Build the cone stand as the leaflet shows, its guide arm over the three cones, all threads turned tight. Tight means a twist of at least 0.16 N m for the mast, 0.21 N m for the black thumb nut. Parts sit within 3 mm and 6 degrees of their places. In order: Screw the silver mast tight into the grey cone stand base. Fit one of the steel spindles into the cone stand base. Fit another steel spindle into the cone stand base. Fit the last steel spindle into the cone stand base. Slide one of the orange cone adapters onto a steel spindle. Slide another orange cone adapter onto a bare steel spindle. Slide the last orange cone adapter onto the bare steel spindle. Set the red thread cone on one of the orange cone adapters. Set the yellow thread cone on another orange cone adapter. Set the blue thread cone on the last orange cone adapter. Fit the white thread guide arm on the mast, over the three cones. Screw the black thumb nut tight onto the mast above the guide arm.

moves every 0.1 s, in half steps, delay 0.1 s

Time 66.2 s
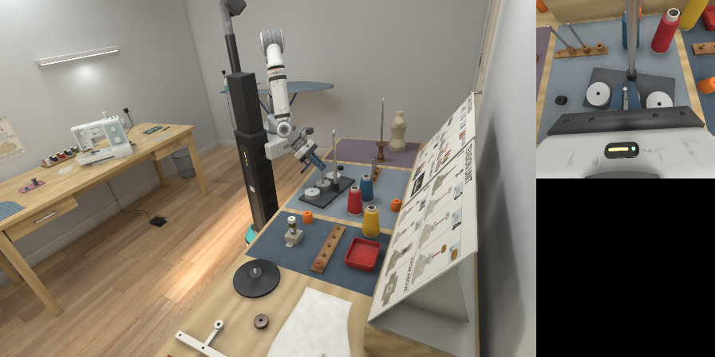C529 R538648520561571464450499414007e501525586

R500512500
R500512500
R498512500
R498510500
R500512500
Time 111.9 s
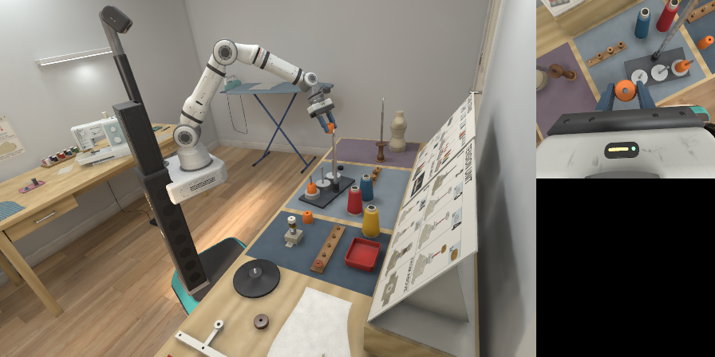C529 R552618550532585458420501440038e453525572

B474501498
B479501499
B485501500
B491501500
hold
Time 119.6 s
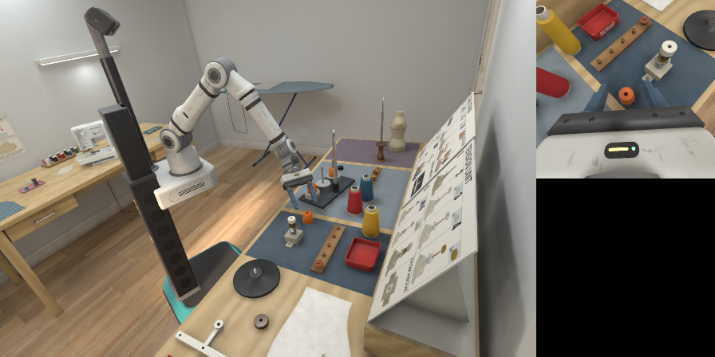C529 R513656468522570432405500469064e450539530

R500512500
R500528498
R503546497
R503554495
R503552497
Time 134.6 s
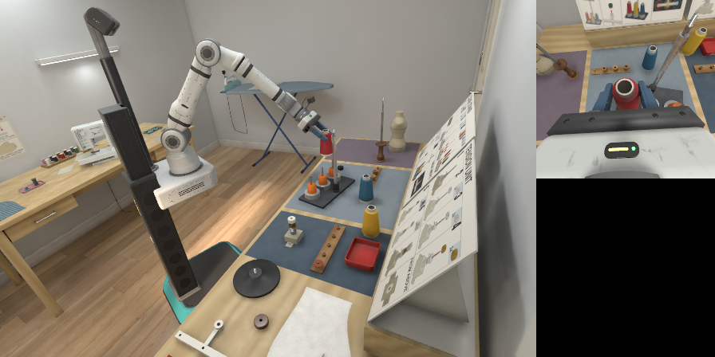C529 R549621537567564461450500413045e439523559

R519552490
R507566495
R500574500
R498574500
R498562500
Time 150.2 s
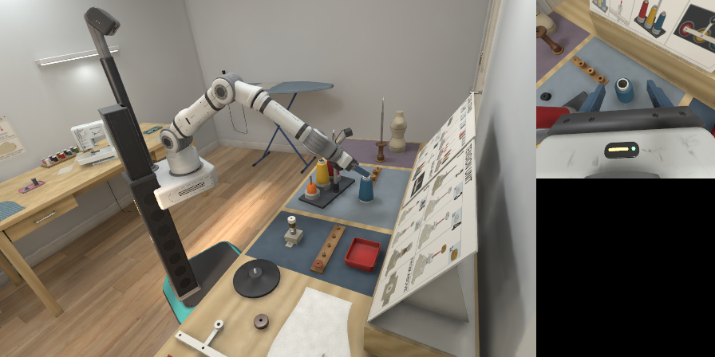C529 R571639490574566515521499402076e456553519

R520502510501492496500
hold
hold
hold
R500500500
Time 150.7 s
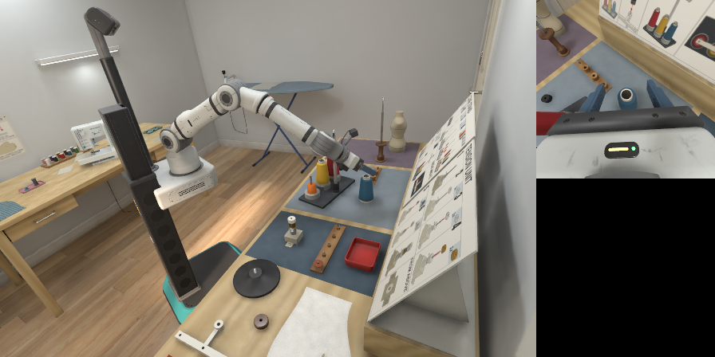C529 R576639493574564520527499404076e459558519

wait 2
R504512501
R507528504
R507548504
R505556503
R502552500
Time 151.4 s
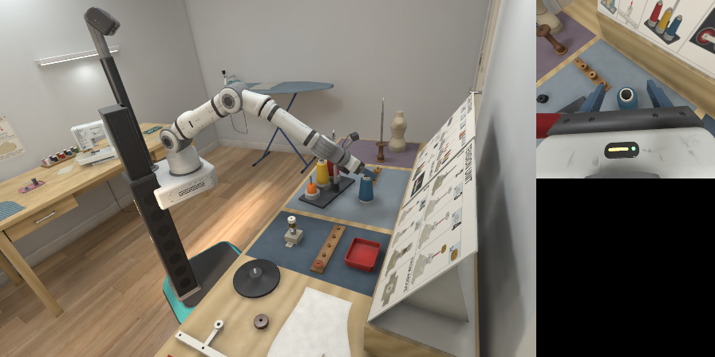C529 R577645493574564520527499404076e461562518

R500544500
R500530498
R500520498
R500508498
hold
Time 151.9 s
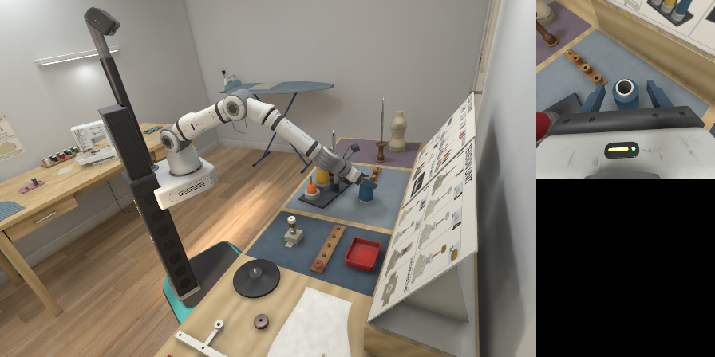C529 R577655493574564520527499404076e463568517

hold
R500500500500500500460
R500500502500500500460
R500500502500500500460
R500498500500500500460
R500498500500500500460
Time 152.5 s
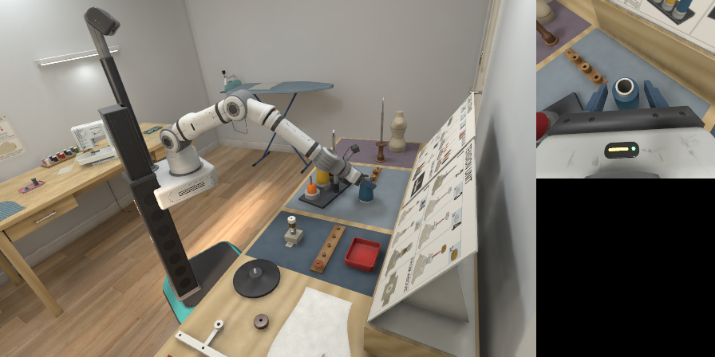C529 R577655493574564520527499404062e463568517

R500500500500500500460
R500500500500500500460
R500500500500500500490
R500500500500500500490
R500500500500500500490
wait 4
R498482500
R496460499
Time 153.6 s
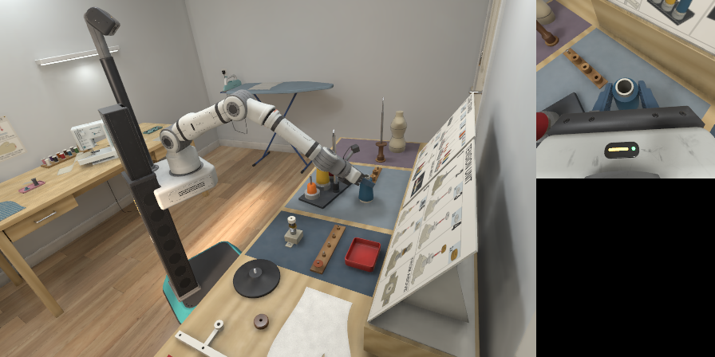C529 R577655493574564520527499404045e463568517

R485438495
R470430489
R443428488500502498500
R420430491
R403436496500502500500
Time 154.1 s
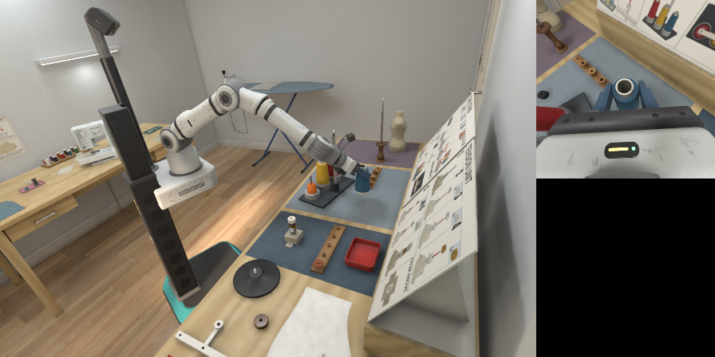C529 R571641491575563520527499404045e457556518

R399442503500502502500
R397448513500504502500
R397450521
R398452529500504502500
R399456534
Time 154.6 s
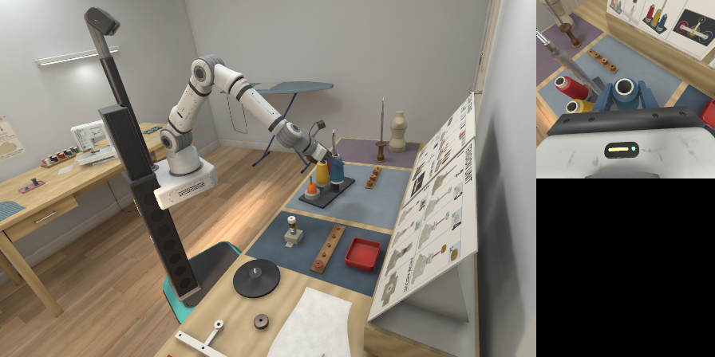C529 R546627493575563517524498403045e440533522

R404464539500502500500
R412474538500502500500
R427490537
R442500533500502502500
R462506525
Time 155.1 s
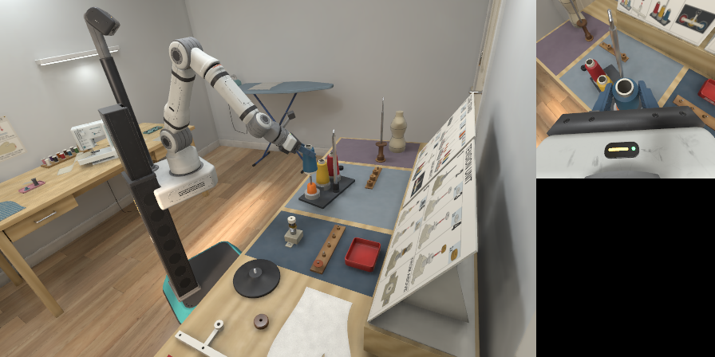C529 R523619502576563515521498402045e423518531

R478506516
R490504508502500500500
hold
hold
hold
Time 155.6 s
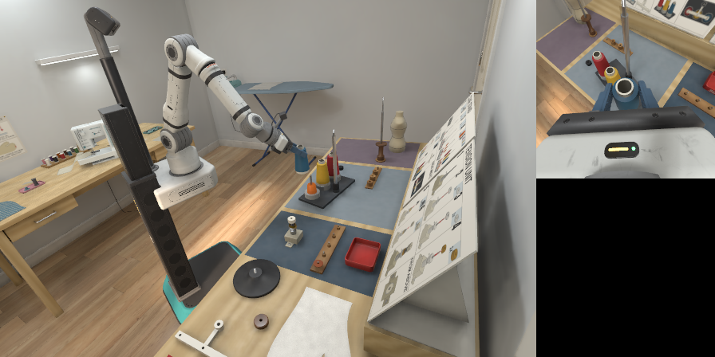C529 R518620506575564515520499402045e419516533

hold
R516508503
R533518509
R541532511
R535540509
R520554504
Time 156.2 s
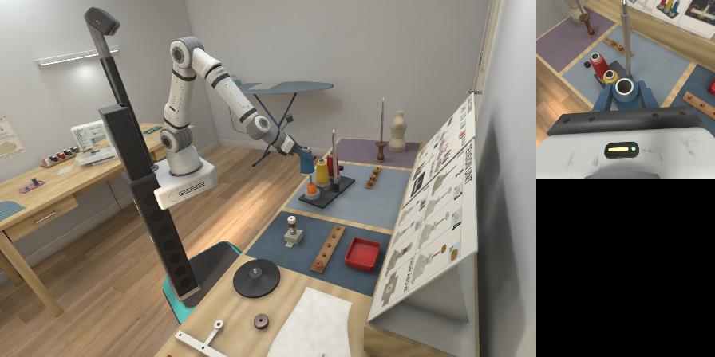C529 R524625507575564515520499402045e424518532

R508564502
R502574500
R500572500
R498560500
R498546500
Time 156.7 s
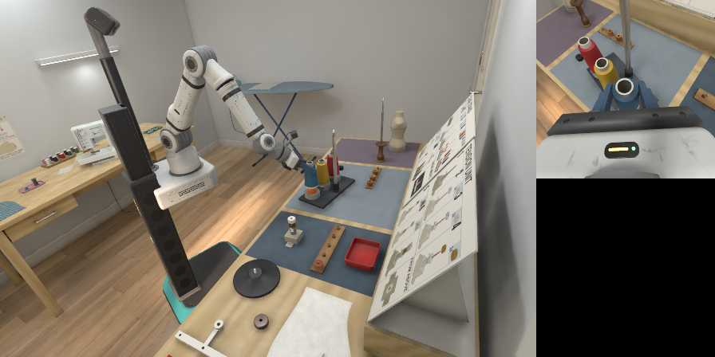C529 R526641508575564515521499402045e435527527

R498528502
R500514502
R500504500
R500502500
hold
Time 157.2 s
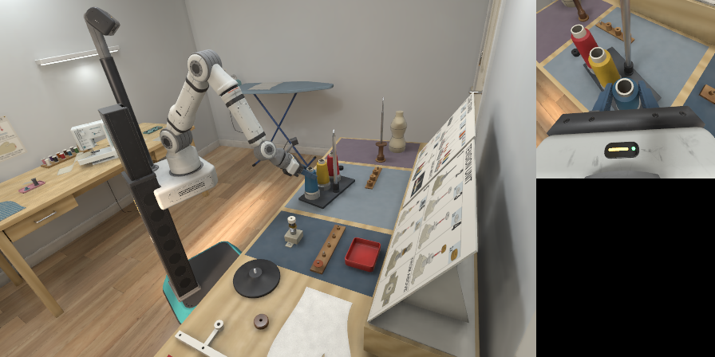C529 R525647508576564515520499402045e439530524

hold
R500500500
hold
hold
hold
R500500500500500500515
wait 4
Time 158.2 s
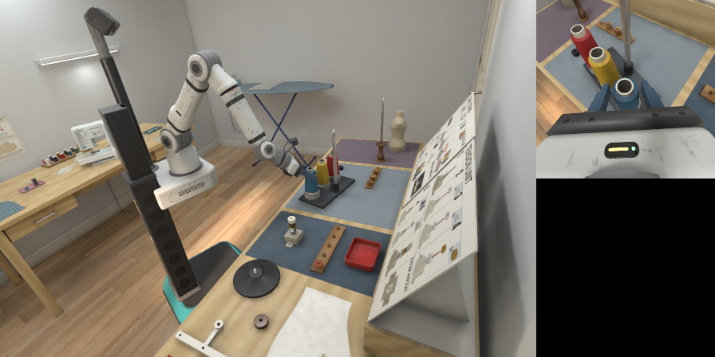C529 R525647508576564515520499402060e439530524

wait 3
R500482500
R500462500
R498440500
R497434495500500500482
R490442481500504500500
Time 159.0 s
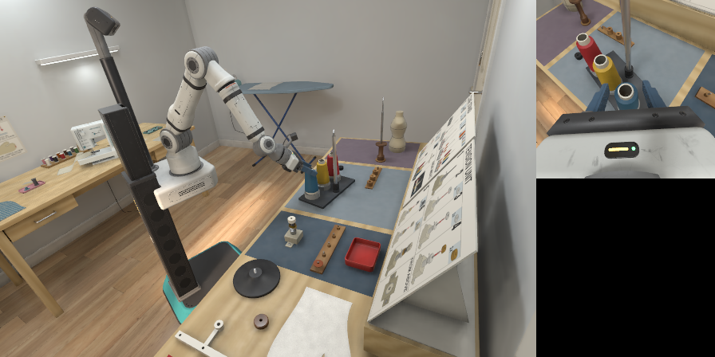C529 R525640508576564515520499402060e435527527

R479458465500506500500
R464478441500508500500
R452492418500510502500
R443504404502512502500
R440510399502514502500
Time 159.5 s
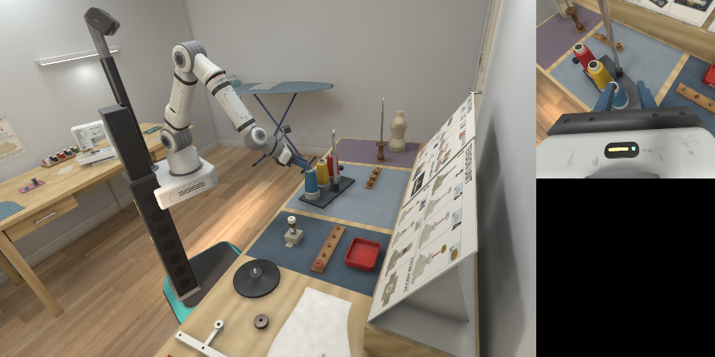C529 R519631496576564511515499401042e426522525

R438516399502514502500
R440518399501514504500
R440518399501514504500
R440518399501514504500
R437518401502514502500
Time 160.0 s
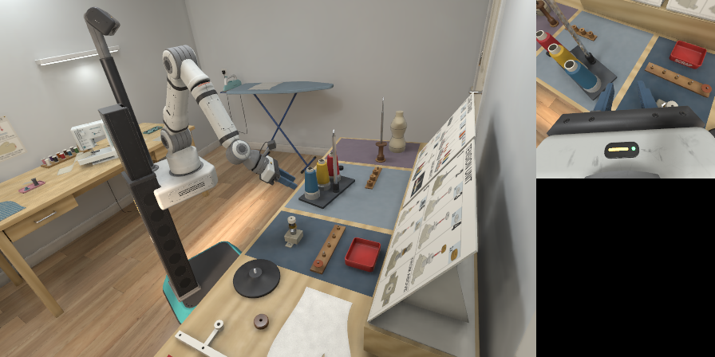C529 R503634471575566503503500400042e420524514

R437518401502514502500
R437520401502514502500
R438520399499514504500
R437522401499514504500
R437520401500514502500
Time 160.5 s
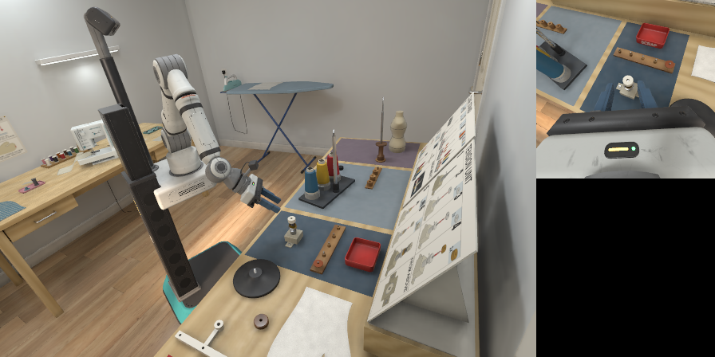C529 R487639445573568495492502400042e414529501

R437522401502514502500
R438522399502514502500
R437522401500514502500
R437522401500516502500
R437522403500516502500
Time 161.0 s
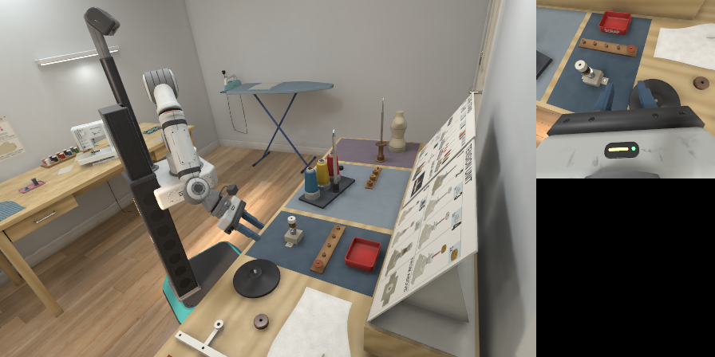C529 R471645420571569487480502402042e407538489

R437524403500514502500
R437524403500514502500
R435524400500516502500
R435522400498516502500
R435522402498516502500
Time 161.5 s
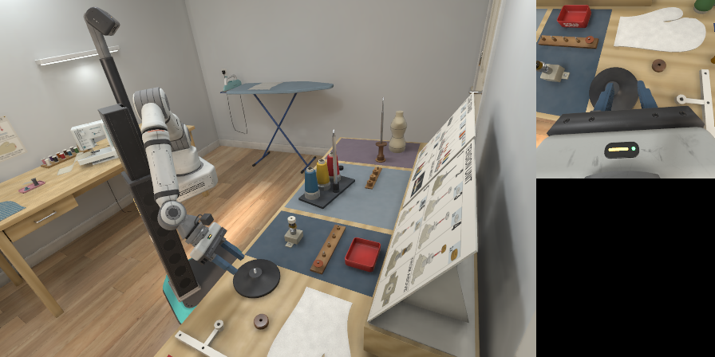C529 R455651395568570478468502405042e399549477

R435522402498516502500
R435524404498516502500
R438522409498514502500
R442520416498514502500
R452516428498512502500
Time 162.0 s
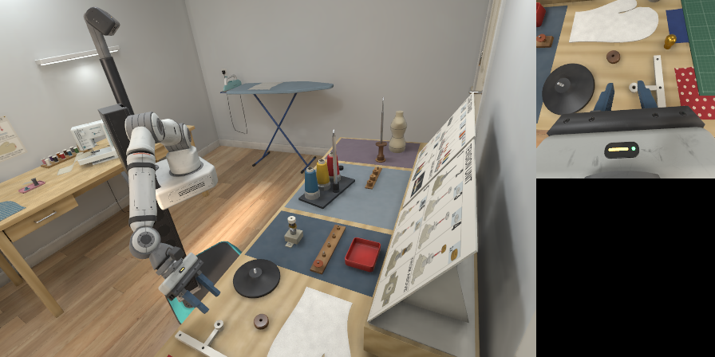C529 R438657371564571469456501410042e391565467

R463514445498510502500
R473508462
R485504476498504500500
R492502488
hold
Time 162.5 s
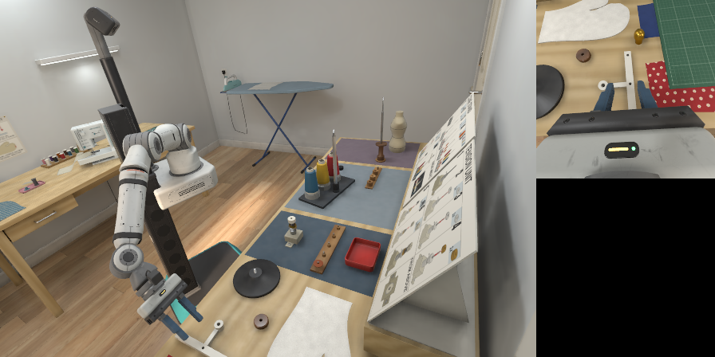C529 R429660358561571464450499414042e387577463

hold
hold
hold
R503518497
R504536493
R506552491
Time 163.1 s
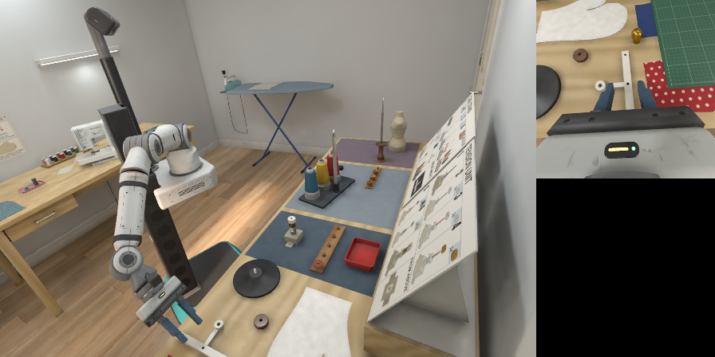C529 R429662357561571463449499414042e387579462

R504552491500498500500
R503542495
R501528496
R500510498
hold
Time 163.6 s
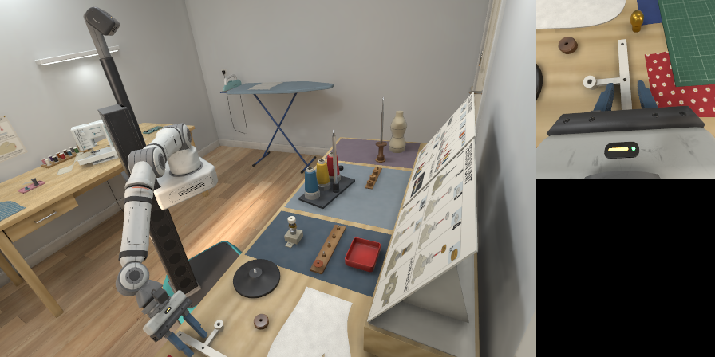C529 R430672355561571464450499413042e388590460

R500500500
R500500500500500500460
R500500500500500502460
R500500500500500502460
hold
hold
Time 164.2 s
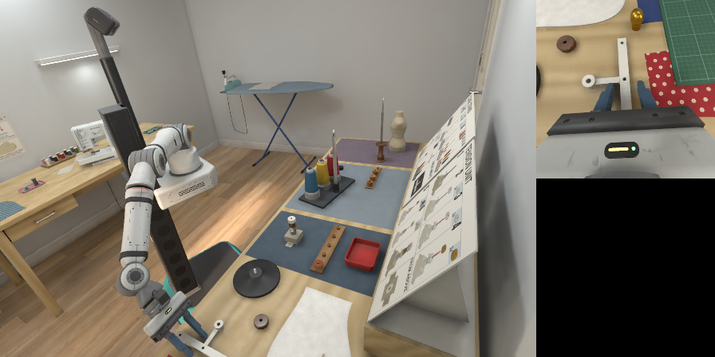C529 R430672355560571464450499413042e388590460

hold
hold
R502500502500500500465
hold
hold
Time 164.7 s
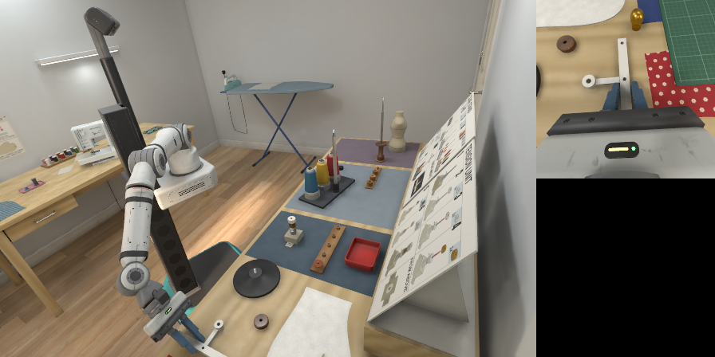C529 R430672355560571464450499413018e388590460

hold
hold
R500480500
R500458500500502500500
R499432506500508498500
R497420516500514498500
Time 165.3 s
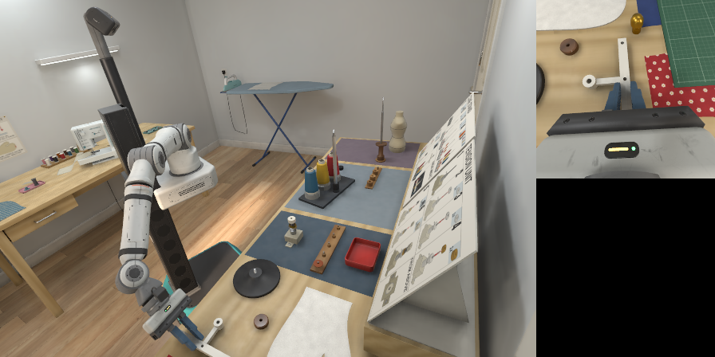C529 R430669355560571464449499414017e388587461

R496416530500524500500
R493424541500532500500
R492434549502538500500
R489440551502538500500
R489442551502538502500
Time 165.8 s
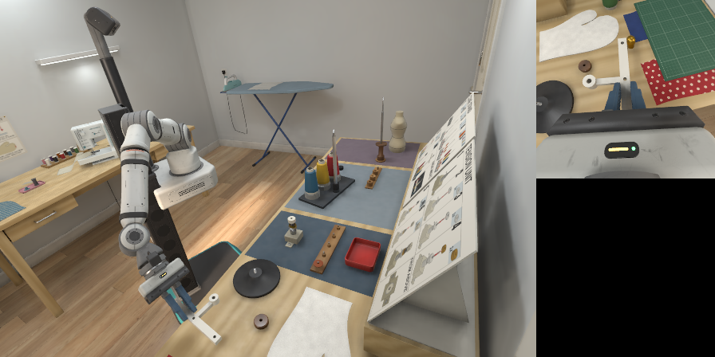C529 R428650363551570451431499427017e390559470

R491444553502540502500
R489444553500540502500
R488446555500540500500
R486446556500540500500
R487446559500540500500
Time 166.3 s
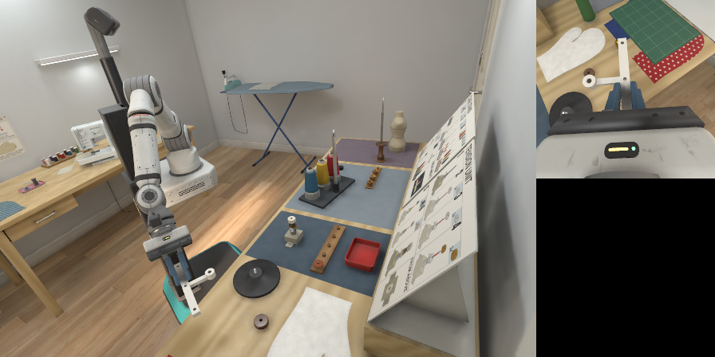C529 R425636376532571437411499455017e394537486

R488446557500538500500
R487448559500538500500
R487448561500540502500
R487448563500540502500
R489446561500540500500
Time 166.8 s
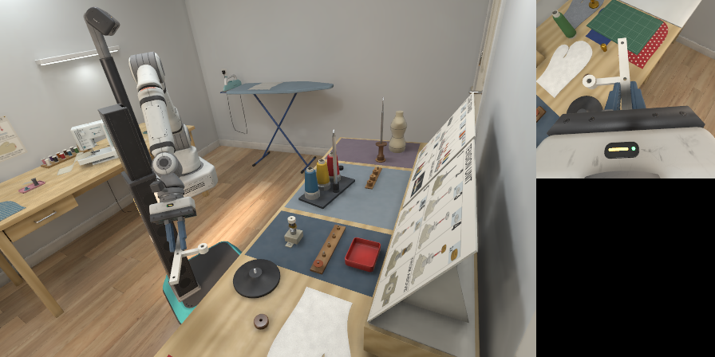C529 R422622391508570429401499487017e397523503

R487446561500540500500
R487444561500540500500
R487444561500540500500
R487442561500540500500
R487444563500540500500
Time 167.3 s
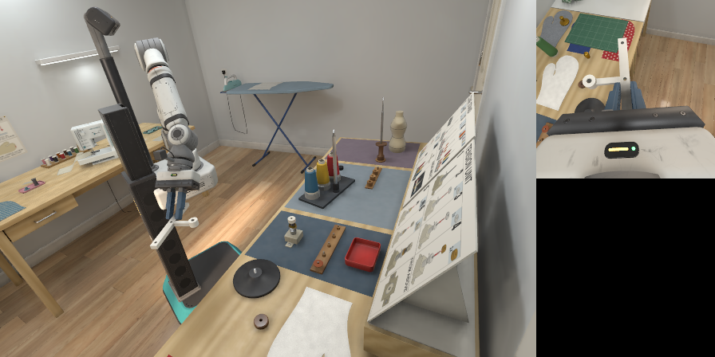C529 R418608407484570430402500522017e398514518

R489442563500540500500
R489444563500540500500
R489444559502538500500
R490448555502534500500
R492456545500528500500
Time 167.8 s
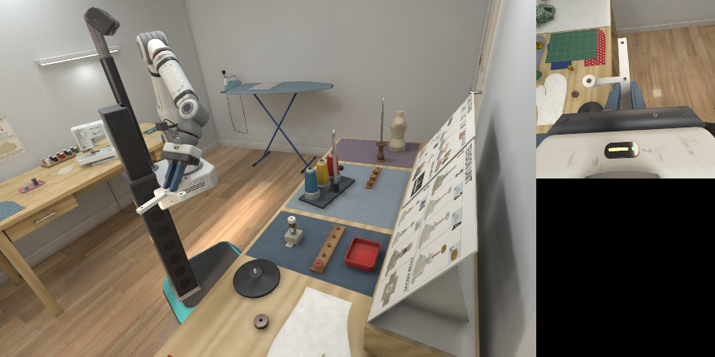C529 R415594424462570440416500554017e396509530

R494466536500524500500
R497476522500516500500
R499484514500510500500
hold
R500498502500502500500
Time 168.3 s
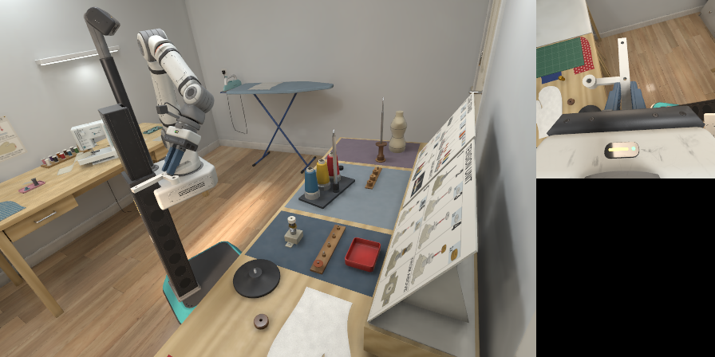C529 R413586432452571448426500568017e395508535

hold
hold
hold
B501500500
B504500500
B510500500
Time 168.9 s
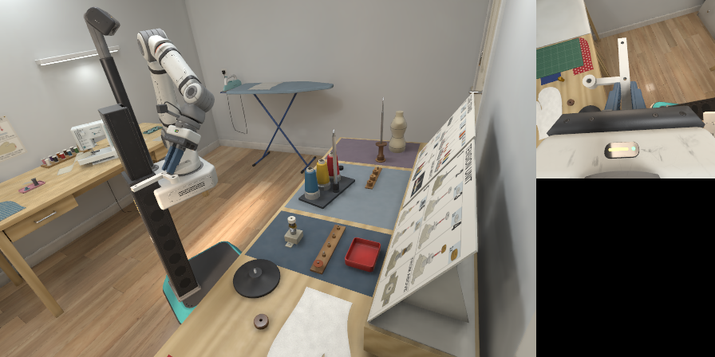C529 R413586433451571448427500568017e396508535

B515500500
B520500500
B525500500
B531500499
B536500499
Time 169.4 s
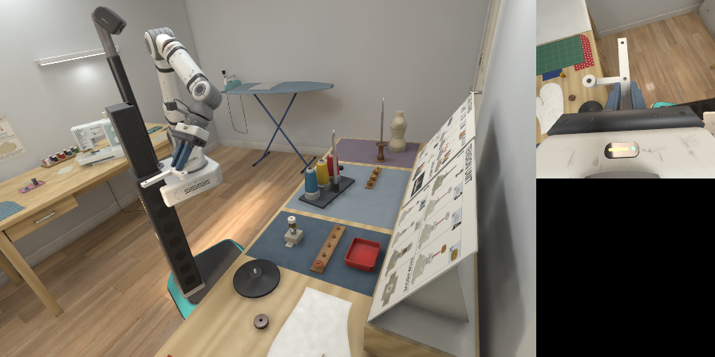C529 R420586437451571448427500568017e402508539

B540500499
B544500499
B548500499
B552500498
B555500498
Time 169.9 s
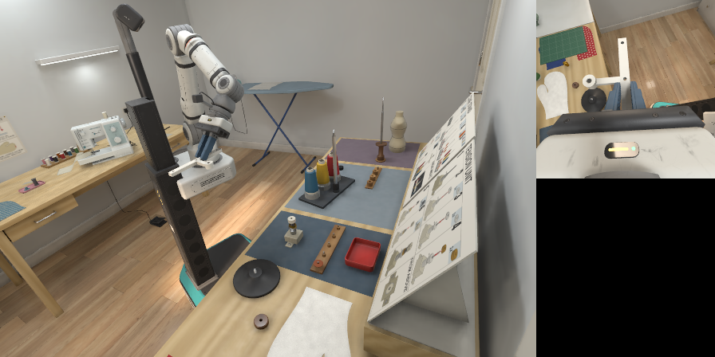C529 R437586450451571448427500568017e419508552

B558500498
B560500498
B562499497
B563499497
B564499498
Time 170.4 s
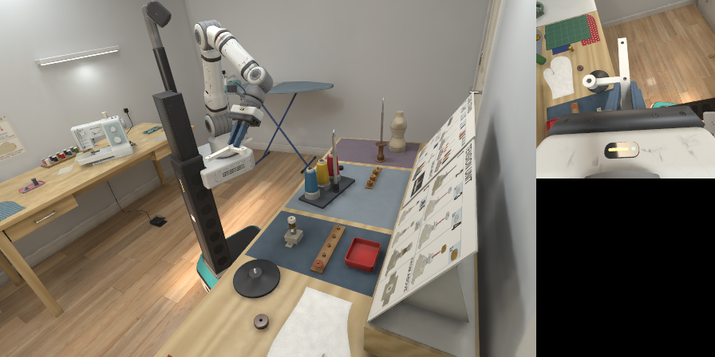C529 R460586467451571448427500569017e443508569

B564499498
B564499498
B564499498
B563500499
B561500500
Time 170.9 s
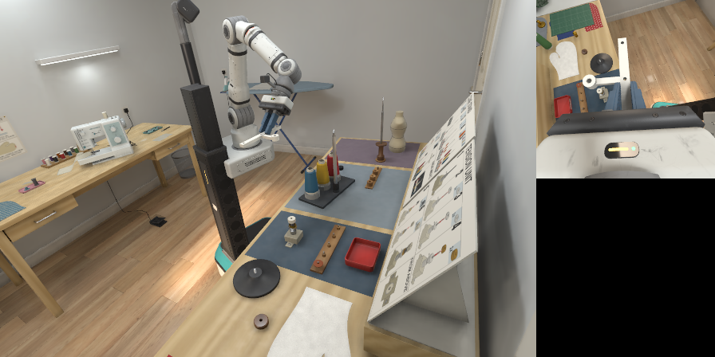C529 R486586485451571449428500569017e469508588

B559500500
B557500499
B554500499
B551500499
B547500499
